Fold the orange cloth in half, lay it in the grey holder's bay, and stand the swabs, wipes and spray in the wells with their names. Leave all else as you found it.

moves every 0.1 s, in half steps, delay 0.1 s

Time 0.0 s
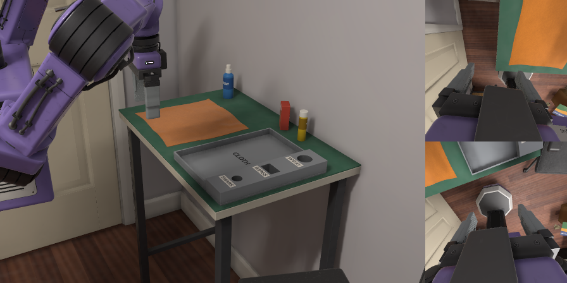C527 R464610493500600500536500407094e459549409 L447617608500600500536500407094e404539540

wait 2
R500502500e502494500 Le502494500
Re506488501 L500502500e506488501
Re508482502 Le509480504
Re512476503 Le511472504
Re514472503 Le513468505
Re516466503 Le515462507
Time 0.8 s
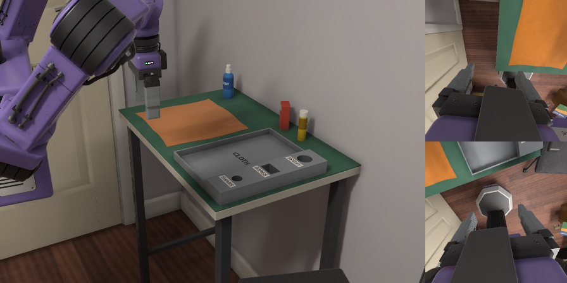C527 R464610493500600500536500407094e460546410 L447618608500600500536500407094e405536540

Re516462503 Le517460508
Re517460506 Le516458510
Re517460506 Le518458510
Re517460508 Le518458512
Re517462508 Le518460512
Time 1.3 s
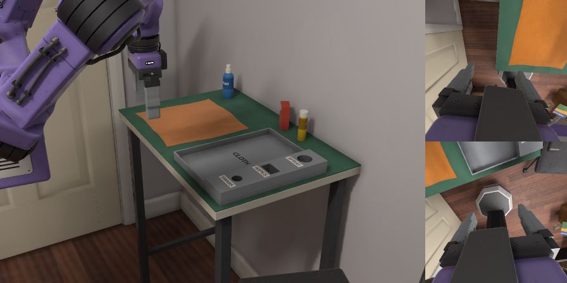C527 R464610493500600500536500407094e463539411 L447618608500600500536500407094e408528542

Re515466507 Le516462512
Re513470507 Le514468509
R500498498e511474504 L500498500e510474508
Re507480504 Le509480506
hold
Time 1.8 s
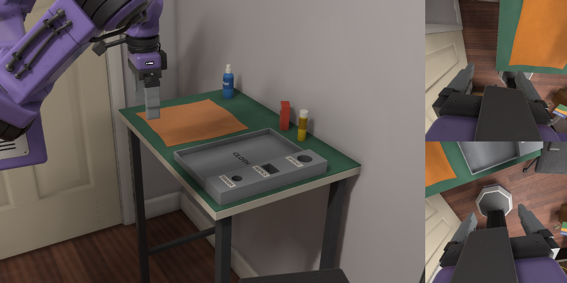C527 R464610493500600500536500407094e466532412 L447618608500600500536500407094e412521544

hold
hold
hold
B506500498
B518500494
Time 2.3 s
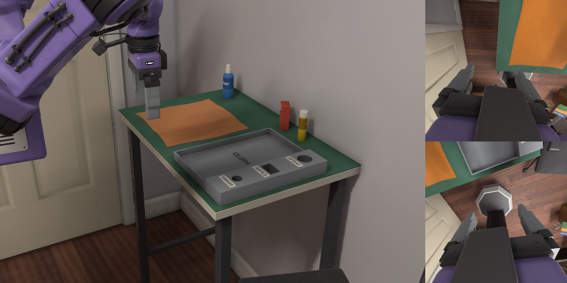C527 R464610493500600500536500407094e466530413 L447618608500600500536500407094e412519545

L502500500 B535500488
B548499483
B556499480
R506502501 B557499480
B552499483
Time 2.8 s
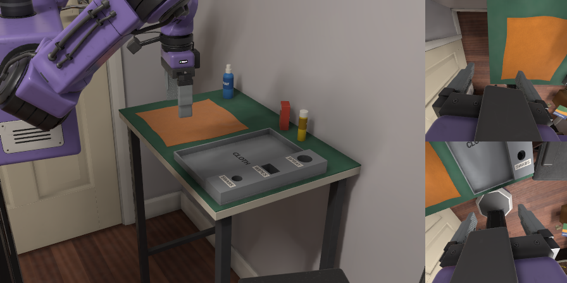C527 R484610496500600500532500405094e480530415 L473618611500600500532500405094e431519549

B541499486
B525500492
hold
hold
hold
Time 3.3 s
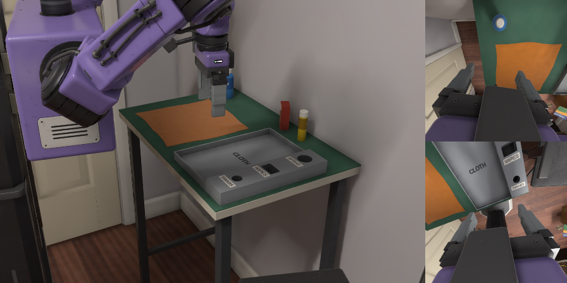C527 R499610497500600500528500404094e494530417 L491618613500600500528500404094e451519553

hold
hold
hold
hold
hold
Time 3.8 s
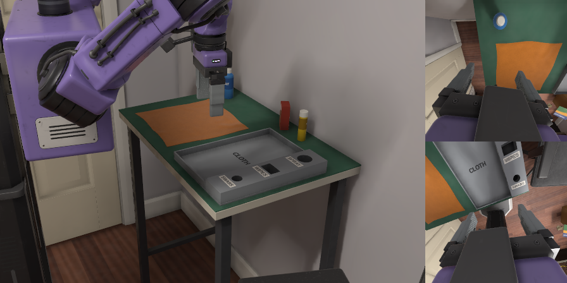C527 R498610497500600500528500404094e493530417 L491618613500600500528500404094e450519553

hold
hold
hold
R487504524500498500495 L506502491500498500495
R473508549500496500487 L512502480500496500487e497498497
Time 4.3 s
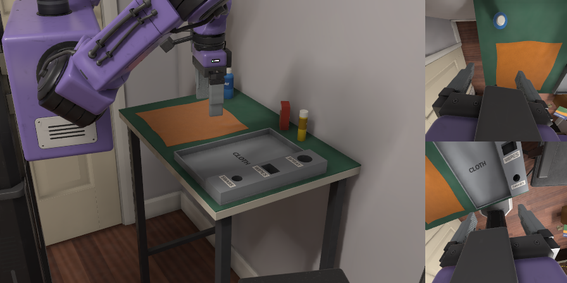C527 R498610497500600500528500404094e493530417 L490617613500600500528500404092e450519553

R456514583500494500500 L521504468500494500500e493494496
R447518603500492500492 L526506463500492500492e490492500
R440520616500490500500 L530508457500492500500e490492500
R437520622500490500492 L530508453500490500492e491494502
R435520623502490500500 L531508451500490500500e491494502
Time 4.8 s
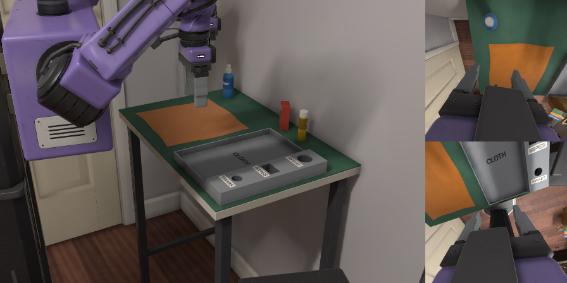C527 R487614517500600499534499406065e495528440 L496619605500600500534500406065e449518552

R433520623502490500492 L531506451500490500492e493496505
R435520623502490500500 L530506453498492500500e495496505
R435522623502490500492 L530508453498492500492e496498507
R434522625502492500500 L532510454498492500500e498500508
R438524618502492500500e468544612 L530510455500490500500e500500508
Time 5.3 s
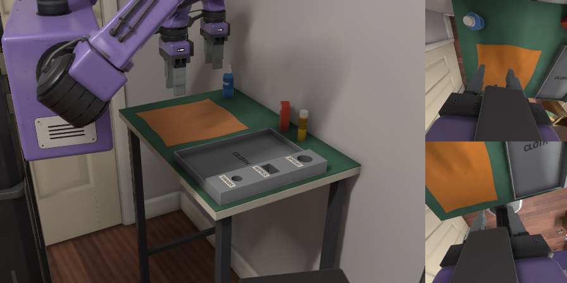C527 R475617540500600499540499408049e492530462 L501620596500600500539500408049e448518552

R455516584502494500500e492550576 L521506468
R476510546e523558536 L512504482
R493502515e546562506
R500500502e552568495
R500500502502500500493e548572496 L501500496500500500493
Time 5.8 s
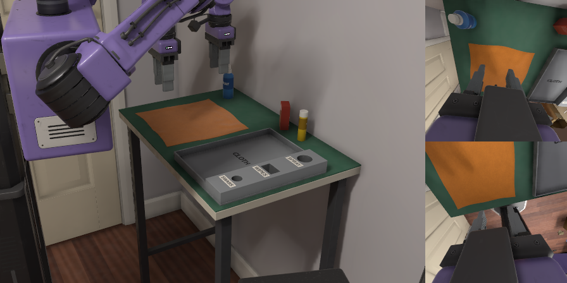C527 R468620553500600499543499409049e491541476 L505621591500600500543500410049e448518553

R486520526502498500500e524572522 L506516491500498500500
R472546555500496500497e490568555 L512540480500496500497e520516504
R465580566500494500500e472568572 L518574475
R469606559e471574567 L515600479500496500500
R480610537e489582543 L509604488
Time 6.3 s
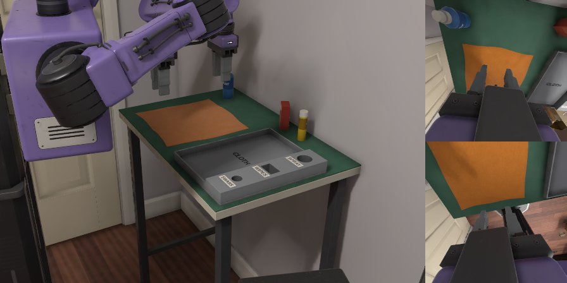C527 R464628561499600499544500410040e494555483 L507629588500600500544500410040e451520554

R490596516e499574524 L504592493
R497564505 L501560496
L498532498
hold
hold
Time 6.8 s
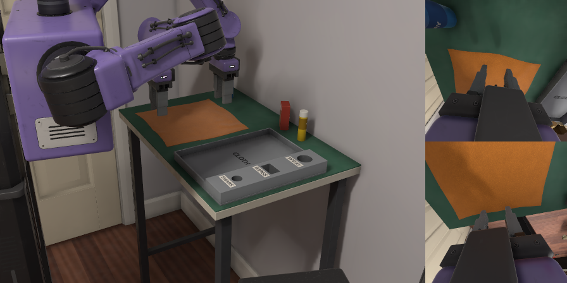C527 R462643564499600500545500411040e493568489 L508644587499600500545500411040e459527556

hold
hold
R500516500e504520499 L500514500
R500532500e506538499 L500528500
R500546500e506548499 L500544500
R502550500e502542502 L502550500
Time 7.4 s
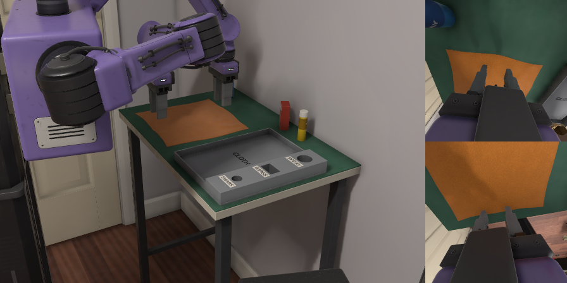C527 R462646564499600500545500411040e493570489 L508646587500600500545500411040e460528557

R502548500e500532502 L502550500
R500544500e500530502 L500544500
R498530500e498526502 L498530500
R498518500500500500489 L498518500500500500489
R500508500
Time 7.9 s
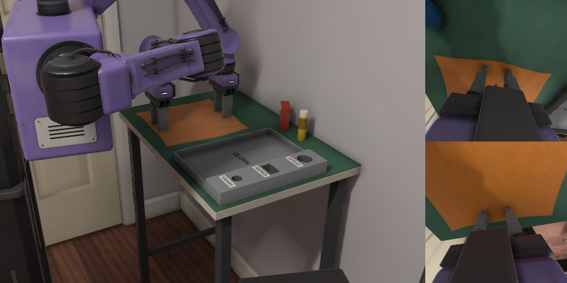C527 R462655564500600500545500411030e493578489 L508655587500600500545500411030e465533559

R500510500500500500490 L500510500500500500490
hold
R500510500500500500490 L500512502500500500490
L500510502
R502510500500500500494 L500510502500500502494
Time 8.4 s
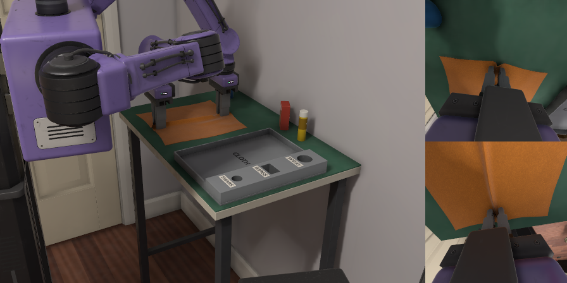C527 R462655564500600500545500411011e493579489 L508655587501600500545500411012e465533560

R502508500500500500494 L500508502500500502494
R502504502 L500506502
R502494502 L500494502
R500480502 L500480502
R500466502 L500466502
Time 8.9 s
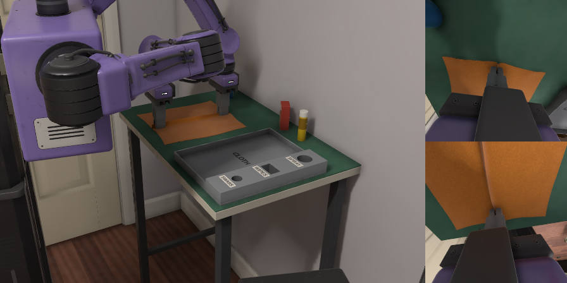C527 R462655564500600500545500411003e493578489 L508655587500600500545500411003e465533559

R500460500e502482498 L500460500
R498470498 L498470498
hold
hold
R502500500
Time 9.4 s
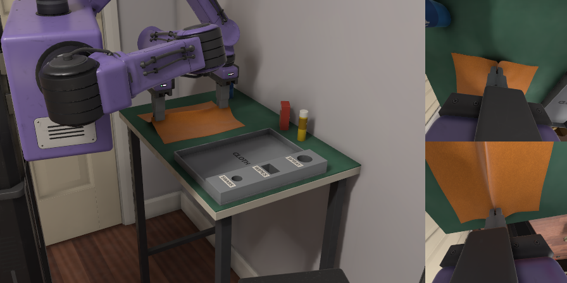C527 R462649564500600500545501411003e494575488 L508649587500600500545500411003e462530558

hold
L500498500
hold
hold
R500474500 L502474500
R498448500 L502448500
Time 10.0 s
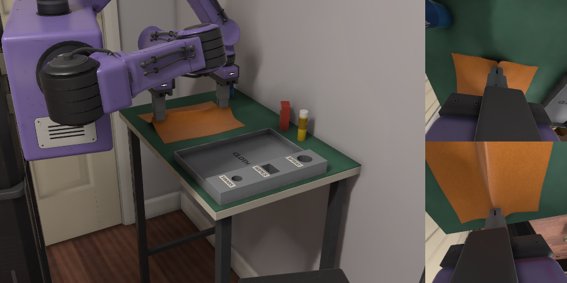C527 R462649564500600500545500411003e494575488 L508649587500600500545500411003e462530558

R498416500e501456494 L502416500
R497400497e499450494 L500400498
R502392492498498500500e503448484 L503392495
R508396481e507446477 L512396484e449458491
R525424452e529456453 L528424457500498500500e466474489
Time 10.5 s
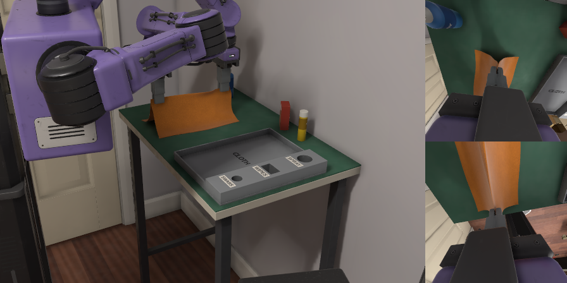C527 R462633564500600500545501411003e494567487 L508633587500600500545500411003e454522555

R541458423500498500500e550470427 L542458427e485490495
R555488397e563486405 L555486405500496500500e505506495
R561502388500496502500e563494395 L561502395e518514500
R559508386e556500391 L562508393e525518505
R556512389e548506390 L559510396498498500500e530522502
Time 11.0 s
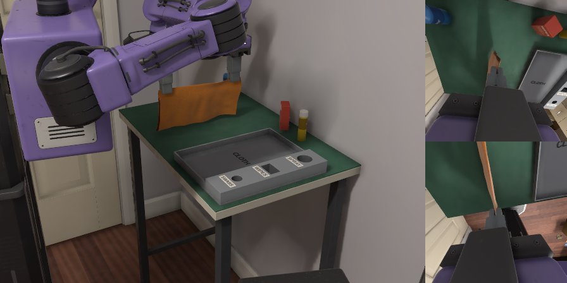C527 R471623549500600501546501411003e504561472 L516624573500600500547501412003e451520553

R554514393e540510392 L555512397e533528501
R553518397e531512392 L554514399e535532499
R552520399e525514395 L554516399e539536500
R550522400e518518396 L554520403e541540501
R546530408e513524401 L550528410e545548501
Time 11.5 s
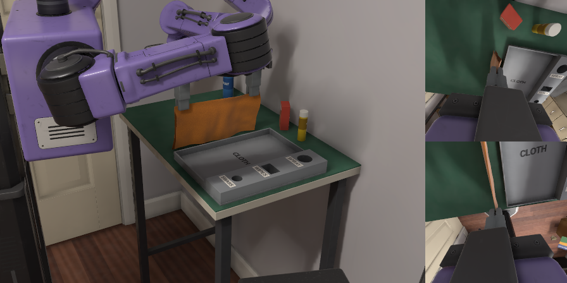C527 R482626528500600501547501412003e512562449 L528626552499600500547500412003e458526553

R543540413e508530408 L544538417e547554502
R539552422e503538419 L541550425e546560497
R535560430e499542426 L537558432500500498500e546564496
R534566436e496544432 L534564436e544568493
R532568437e494544433 L534564438e544574497
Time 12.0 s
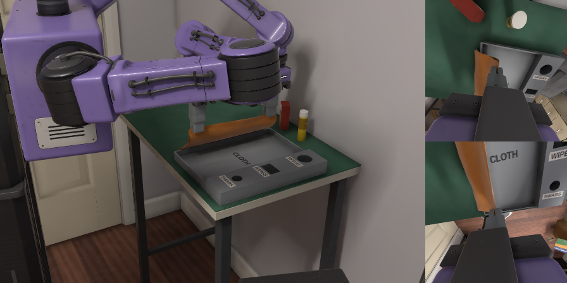C527 R492634510500600501547501412003e514569430 L537634535499600500547500412003e467537553

R532566437e490544434 L531562439e542578497
R531564439e487540438 L529560439e536580495
R528556445e485536444 L528552447e530576492
R524548454498500500508 L522544454500500498508e522566491
R516530471 L515528470
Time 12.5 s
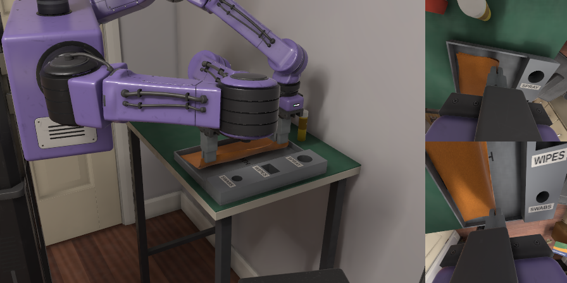C527 R499648497500600500547500412003e512578414 L544648521499600500547501412003e477556551

hold
hold
R500502498 L503500497
R507504487 L507504487e505518497
R513508476 L513508476e506532491
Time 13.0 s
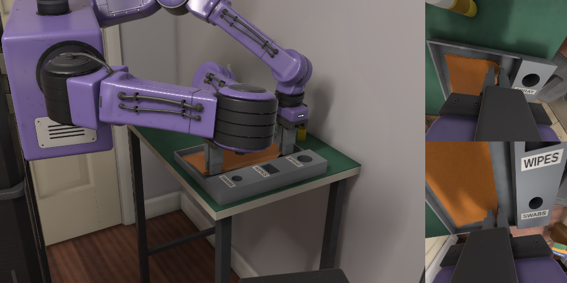C527 R501651494500600500547500412011e511579413 L546651519500600500548500412011e477559550

R513506476 L511508478e506530493
R507504485
hold
hold
hold
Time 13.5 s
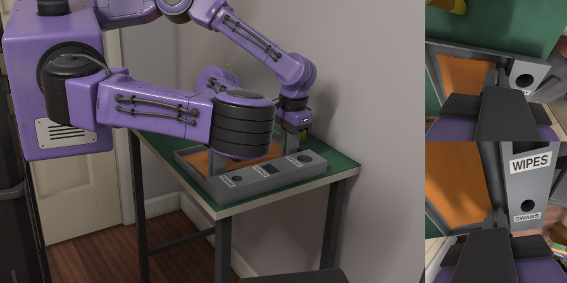C527 R502652491500600500547500412011e510580409 L547652515500600500547501412011e478563549

hold
R500478500 L502472498
R500452500 L500442500
R500422500 L502406500
R501404494500498500506e491450484 L501390506500500500507
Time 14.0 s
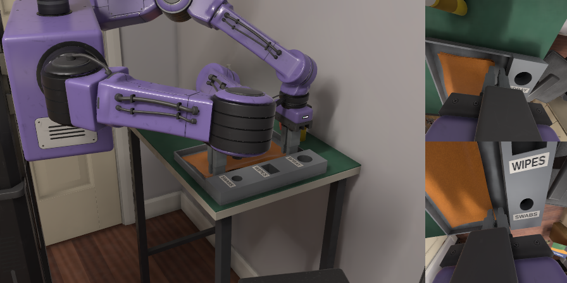C527 R503649491500600500547500412011e510578409 L548648515500600500547500412011e478561549

R513400470e478456459 L510396521501506496500
R525404442500500500511e461462432 L518416539503514495515
R535418411e444478408 L530450560504522491500
R543430393500500502507 L535476573507526487509
R546440383 L540494580505528485500
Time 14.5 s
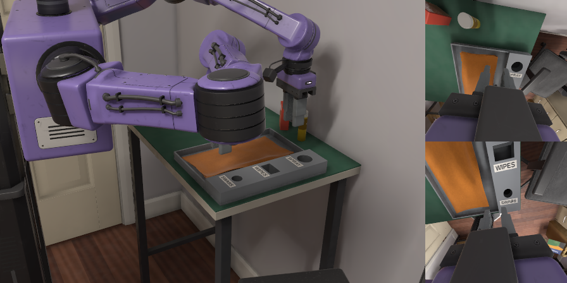C527 R506628481500600500547500412031e501569395 L551629522504600502540500408037e475551555

R548444379498500502507 L540500582505528485510
R549444378 L542500583505528485500
R548446381498500500504 L540500580505526485505
R543454397 L534500569503524486500e499508545
R533464415 L528500553503518488500
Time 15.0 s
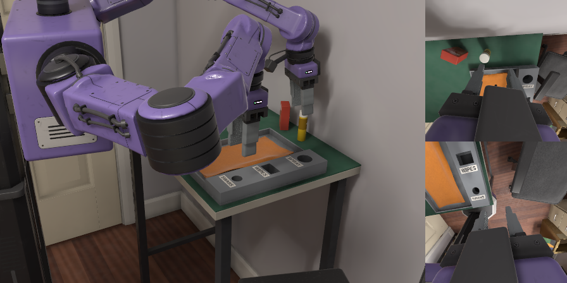C527 R515618460500600501548501412042e487570380 L558629537514599503523500403052e475551562

R522478447 L518500532502512492500
hold
hold
R501500496
hold
